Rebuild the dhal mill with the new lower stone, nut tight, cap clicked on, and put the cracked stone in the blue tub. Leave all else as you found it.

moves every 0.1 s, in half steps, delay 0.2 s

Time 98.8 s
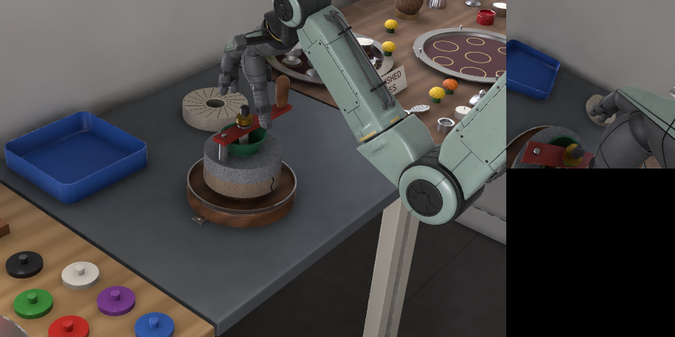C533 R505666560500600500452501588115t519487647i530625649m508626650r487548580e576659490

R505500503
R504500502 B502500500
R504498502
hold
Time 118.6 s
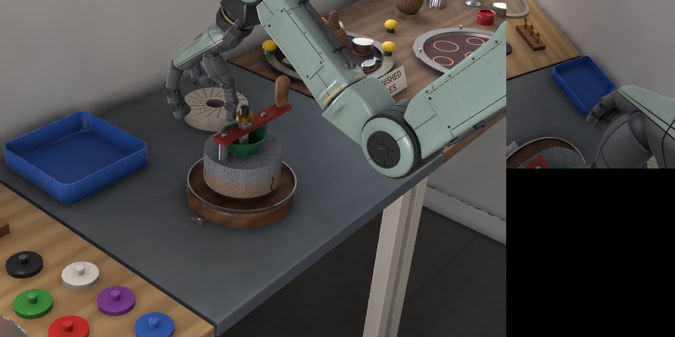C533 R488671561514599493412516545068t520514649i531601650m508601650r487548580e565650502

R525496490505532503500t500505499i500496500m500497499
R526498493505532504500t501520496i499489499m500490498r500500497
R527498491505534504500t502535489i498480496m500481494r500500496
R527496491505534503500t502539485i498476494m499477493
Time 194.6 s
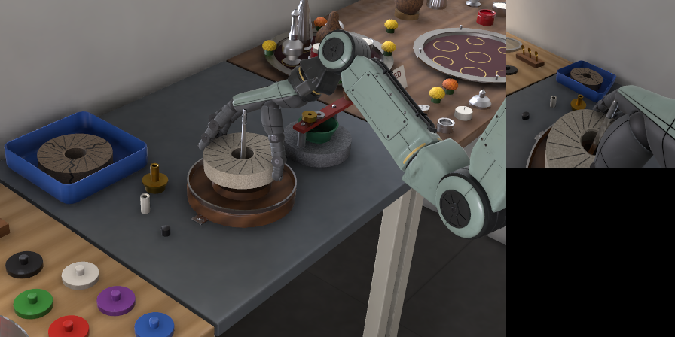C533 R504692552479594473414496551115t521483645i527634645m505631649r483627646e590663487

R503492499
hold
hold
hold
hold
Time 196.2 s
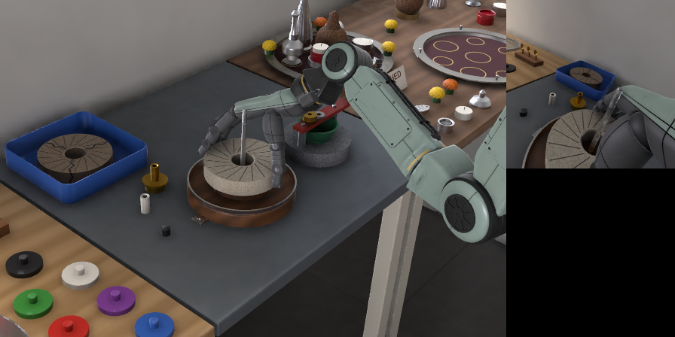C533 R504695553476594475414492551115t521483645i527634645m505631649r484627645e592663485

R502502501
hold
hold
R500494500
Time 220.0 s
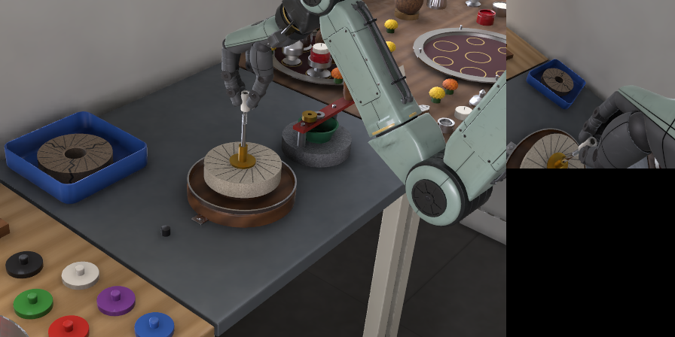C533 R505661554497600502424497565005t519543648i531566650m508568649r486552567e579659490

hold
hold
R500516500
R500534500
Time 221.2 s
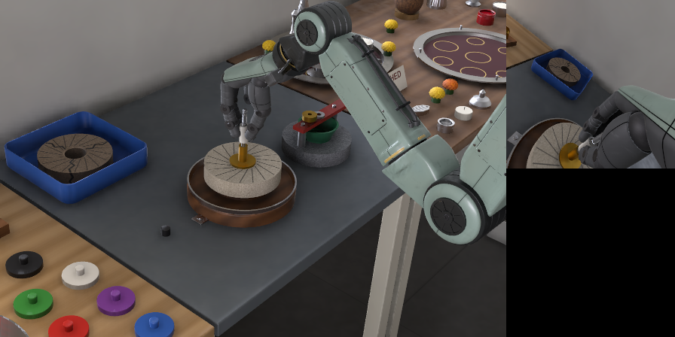C533 R505677554497600502424497565005t519543648i531566650m508568649r486552567e585663483

hold
hold
Rt501507498i499496498m500496498
Rt500502499i500499499m500499499
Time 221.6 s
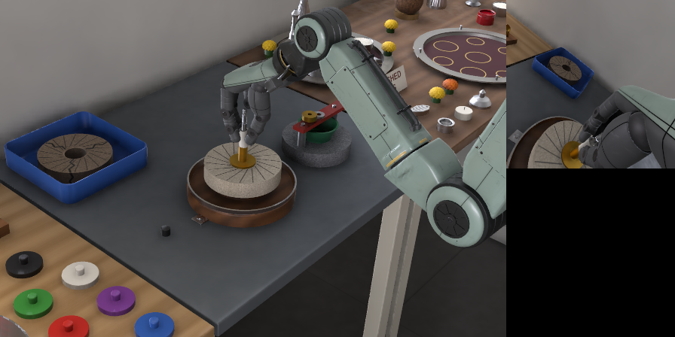C533 R505678554497600502424497565005t519543648i531566650m508568649r486552567e586663483

Rt500499500i500501500m500501500
hold
Ri500501500m500501500
Rt500499500i500501500m500501500
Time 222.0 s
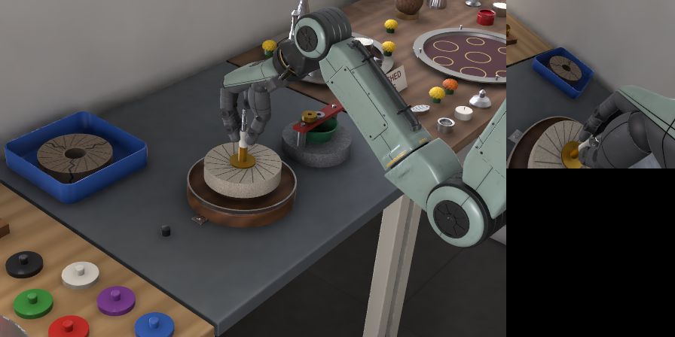C533 R505678554497600502424497565007t519541648i531567650m508569649r486552567e586663483

Rt500497500i500503500m500503500
Rt500492500i500509500m500508500r500498504
Ri500511500m500508500r500498506
Rt500496500i500507500r500499506
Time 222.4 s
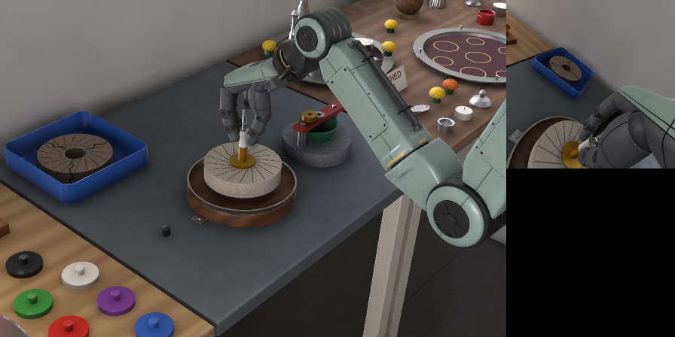C533 R505678554497600502424497565011t519540648i531569650m508571649r486552567e586663483

Rm500502500r500499507
Rr500499506
R500498500r500498505
R500482500r500499503
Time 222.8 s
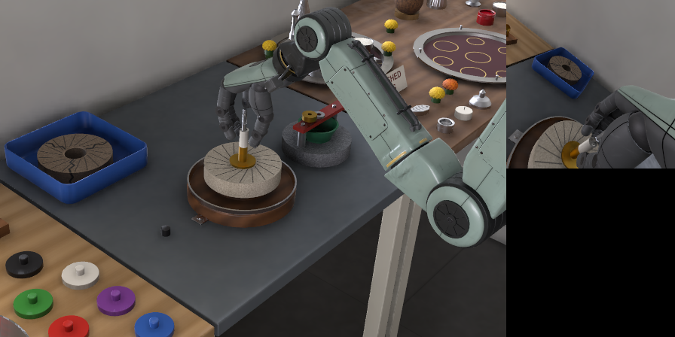C533 R505678554497600502424497565025t519534648i531578650m508578649r486550575e586663483

R500462500
R500444500
R500434500
R500440500
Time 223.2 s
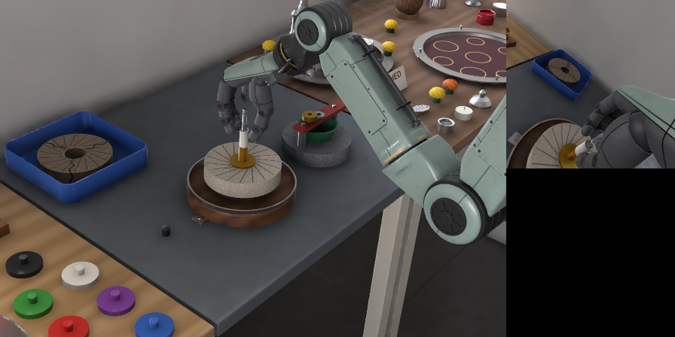C533 R505673554497600502424496565025t519534648i531578650m508578649r486548579e583662486

R500458500
R500480500
R500494500
hold
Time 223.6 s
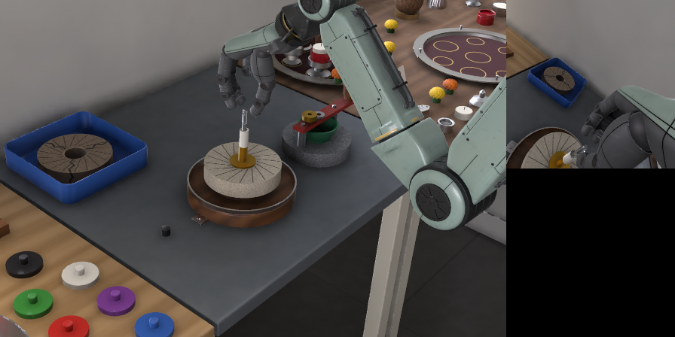C533 R505661554497600502424496565025t519534648i531578650m508578649r486548579e579660490

hold
Ri500501500
Rt500491502i501513501m500505501r500500502
Rt499466502i500539497m500526501r499501515
Rt499443492i499561486m499554492r497529547
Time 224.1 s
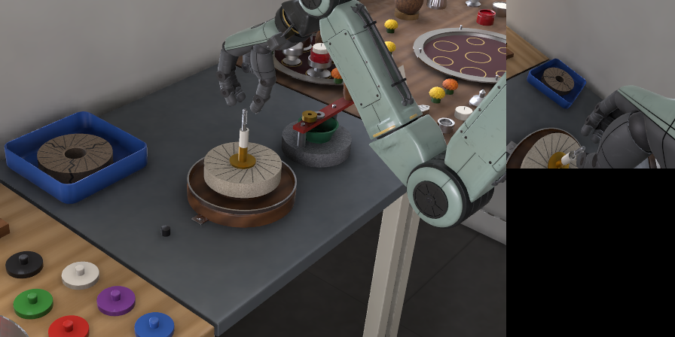C533 R505661554497600502424497565028t519533649i531581650m508579650r486548580e579659490

Rt500439482i497560477m497566480r496582550
Rt499454477i496538480m497546480r498602525
Ri497519487m498522487r500577497
Rt501491491m499510492r502530490
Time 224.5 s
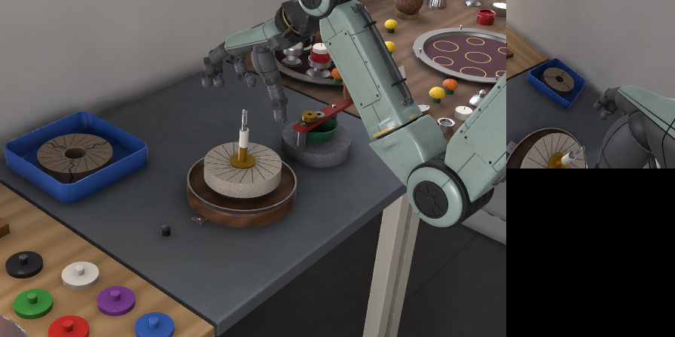C533 R505661554497600502424497565115t518462632i528651629m506648632r483636633e579659490

Rt502497496r501511493
hold
Rt500500499i500499501m500500501r500503499
R509506509t500504503i500495505m500496505r500497504
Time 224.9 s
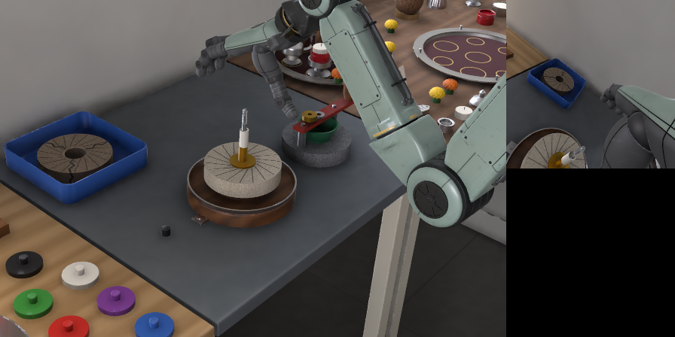C533 R505661554497600502424497565115t520457626i527655626m505655627r484655623e579659490

R523518522499500502500t500505504
R536530540496502503500t500505504i500494505m500495505r500495505
R548540552t500504504i500495505m500495505r500495505
R555546560496500503500t500504505m500496503
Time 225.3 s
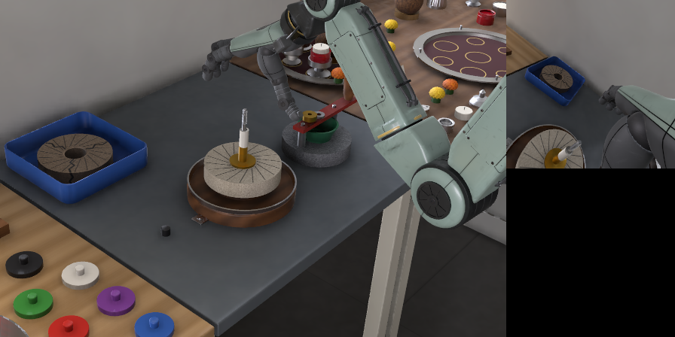C533 R509665559496600501424497565115t519461630i527650631m505651632r484651627e582660490

R556548563t500505503i500497502m500498501
R558546564499502502500t500500499i500499500m500499500
R559548562499502502500t500501501i500499500
R558548564498502504500t500507504i500495503m500497501
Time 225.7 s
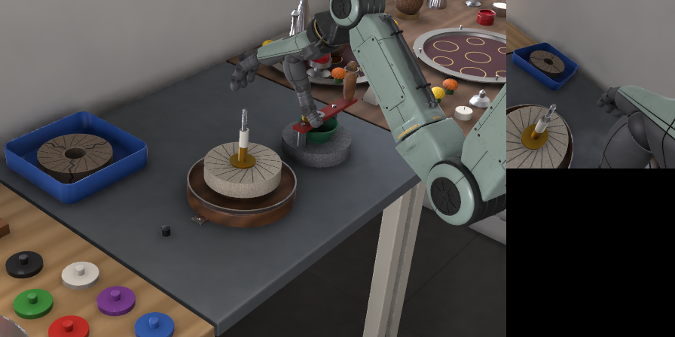C533 R521675573495600499425497566115t519465633i527646635m505647635r484647631e589661493

R558548564498502504500t500516509i500489505m500494502
R557546561499502502500t501520510i500487506m500493503
R553544559499502502500t500492495i500506497m500503499r500500499
R543536548t500486494i500510496m500505499
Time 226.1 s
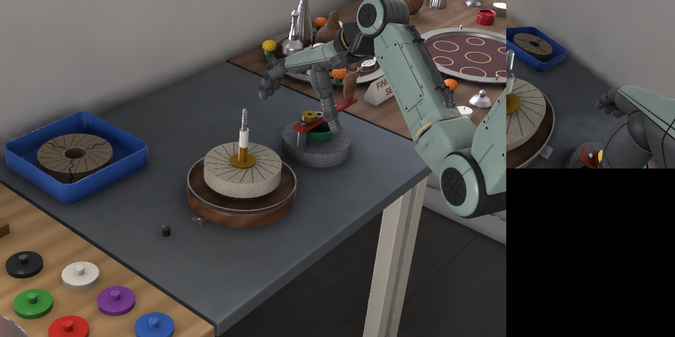C533 R534686587492600496425497566115t520479641i527636639m505642637r484647631e593660497

R532526535499500502500i500510495m500505498
R519514520
Rr500500501
hold
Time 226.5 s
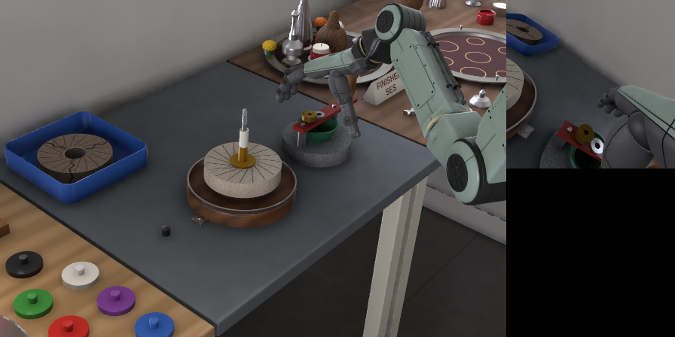C533 R541693596491599495425496566115t519465635i527646635m505647635r484647630e595658502

hold
R498518499501500498500
R498538499
R498552499501498498500
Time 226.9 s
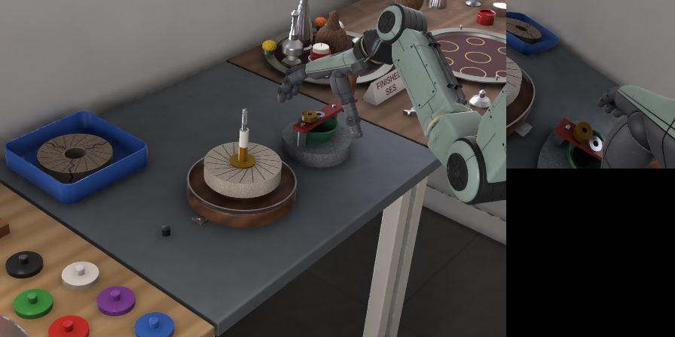C533 R541694595492600496425497567115t520465635i527646634m505647635r484647631e595659501

R498558499
R500552500500498500500
R500536500
R502518501
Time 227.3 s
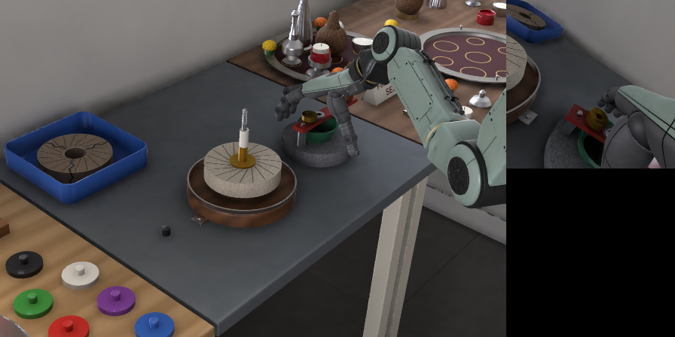C533 R541706595492600495424497565115t520465635i527646634m505647635r484647631e596659500

hold
hold
Rt500502501i500499502m500499502r500497502
Rt500506502i500495504m500495504r500494505
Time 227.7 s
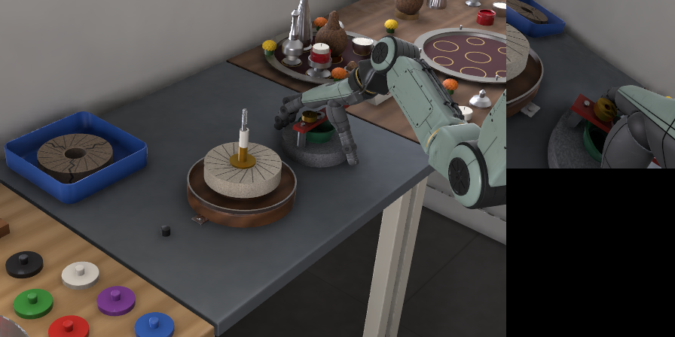C533 R541708595492600496424497565115t520465635i527646635m505647636r484647632e596659500

Rt500510505i500492507m500492507r500491507
Rt500511506i500489507m500489507r499490508
Rt500501502i500489507m500489507r499489507
Rt500493496i500489507m500489507r500489507
Rt500499499i500496502m500499500r500497501
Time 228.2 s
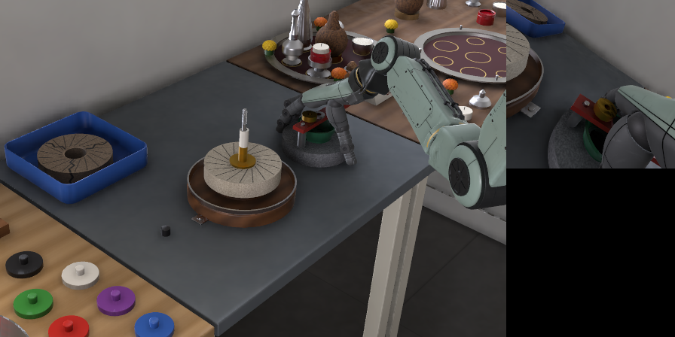C533 R541708595492600496424497565115t520473639i527638642m505637643r484637640e596659500

Rt500518507i500487503m500495499
Rt501536513i499478504m500491499
Rt502538511i499476505m500488501
Rt502536508i499472507m500483504r500500501
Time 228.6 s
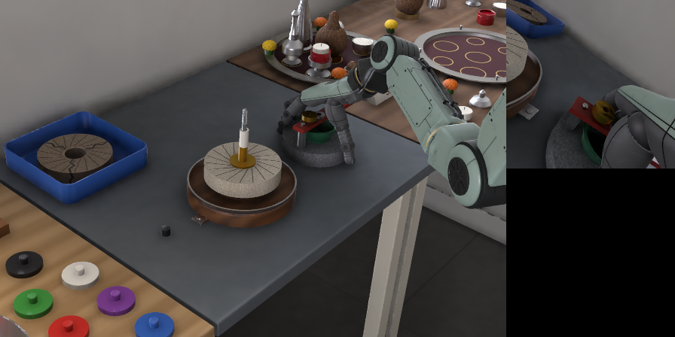C533 R541708596492600496424497565115t519478642i528632644m505633644r484632642e596659500

Rt503539505i499471507m500481504r500496503
Ri499470507r500494503
Rt501537505
Ri499469507r500492502
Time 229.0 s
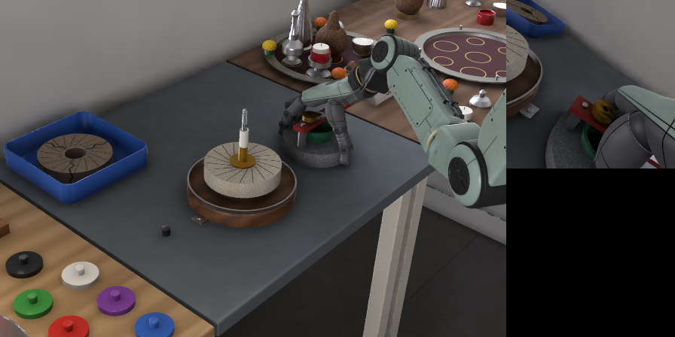C533 R541708596492600496424496565115t520482644i528631645m505632645r484630644e596659500

R499502497
R499498497
R499494497
R498490499t497536504i499467507m501481503r501493502
R498484499501500498500
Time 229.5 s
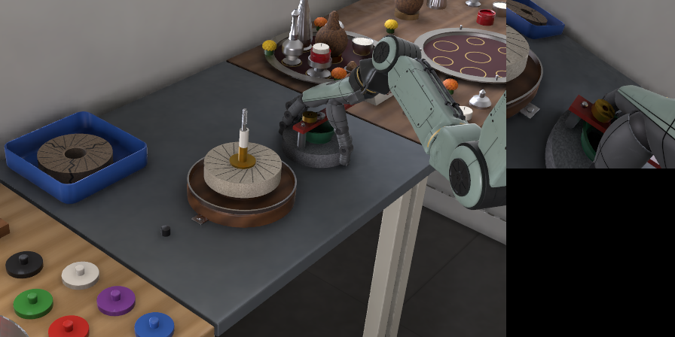C533 R541707595492600496424496565115t522482644i528632645m504632646r483628645e596659499

R499480502
R499478502t495534503i499465507r501491502
R501480503
Rt494534503r502491502
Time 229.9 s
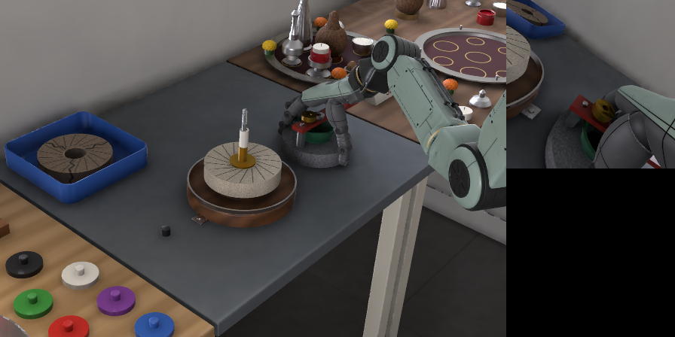C533 R541706595492600496424497565115t523483645i528634644m505633646r483629645e596659499

R502478501
Rt493533503i499464507m502479502
hold
R501490498t492533503r501490502
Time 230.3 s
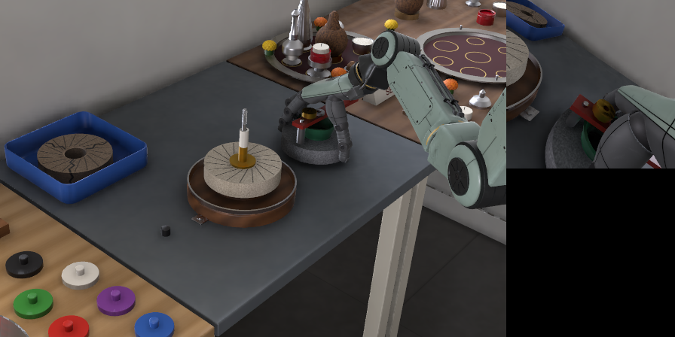C533 R541704596492600496424497565115t523483645i528634644m505633646r484629645e596659500

R501478498
R501460498
R498438495
R494422490t492532503m501479503r502490502
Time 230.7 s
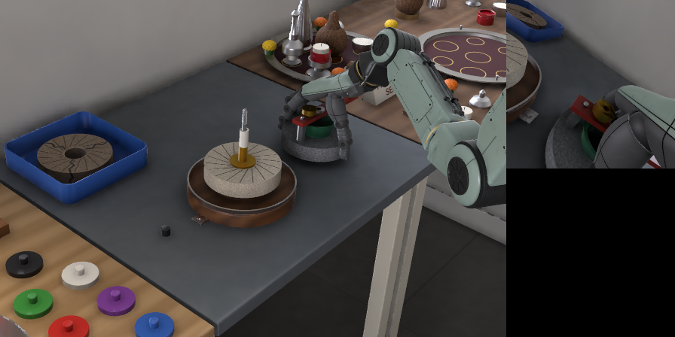C533 R541701595492600496424497565115t521483645i528633644m506633646r484629645e596659500

R486408482
R479398474
R469398463
R460402454
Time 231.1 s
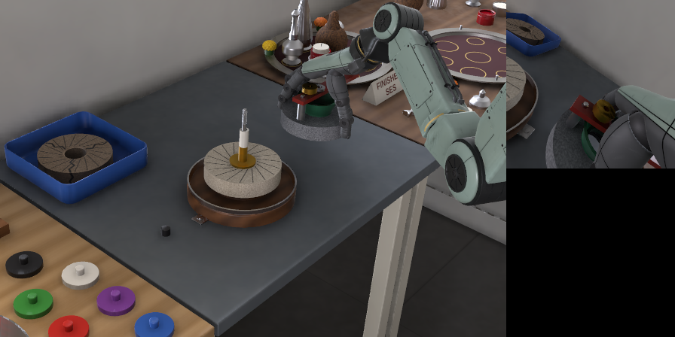C533 R538684592492600496424497565115t520483645i528633645m506634646r484629644e594658502

R451412445
R446422438t494531503i498463507r501489503
R443434430
R440444426
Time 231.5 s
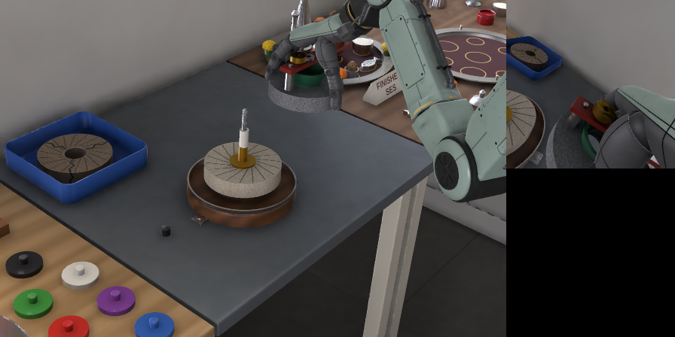C533 R528666581492600496424497565115t519483645i528633645m506633646r484629644e588658501

R435454424t494530503r501488503
R433464423
R437476427
R446488436
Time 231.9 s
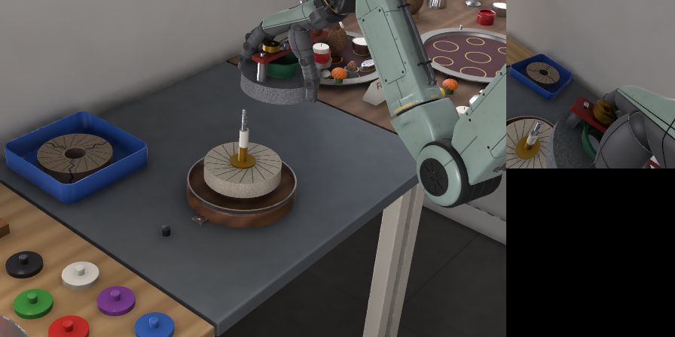C533 R513657564493600496424497565115t519483645i528633645m506633646r484629645e582658497

R461500452
R477508469
R491522487
R499534497t495530503i498462507r502487503
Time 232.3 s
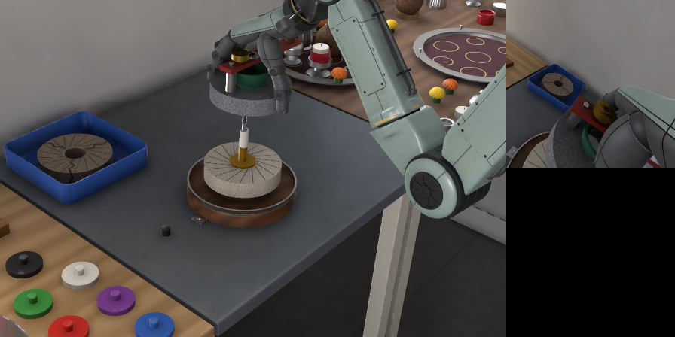C533 R504659553493600496424497565115t519483645i528633645m506633646r484629645e579659491

R503548499
R503554499
R503546499
R503528499
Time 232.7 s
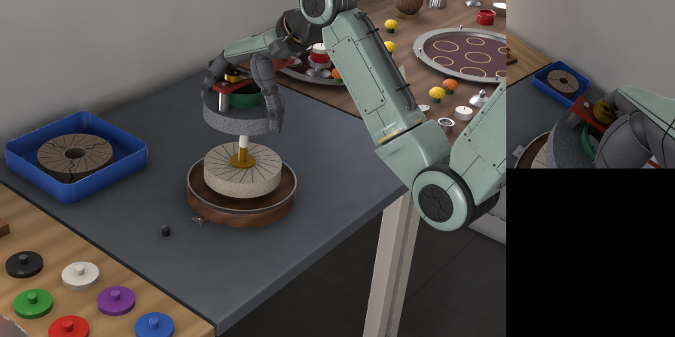C533 R503669552493600496424497565115t520483645i528633645m506633646r484629645e584662486

R503508499
Rt496530503i498461507
hold
hold
